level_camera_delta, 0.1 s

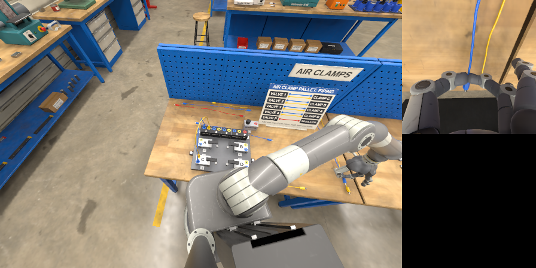R 836 837 215, 2 98 -20, 99 -5 -14, 0, tips 0 -13 159, 30 95 176, 0 6 161, -30 94 176. Base. Camera 890, 0 85 52, 100 0 0

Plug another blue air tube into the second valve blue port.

R500500499500500500501t500513491i500500500m500479486r500500500 B500500500
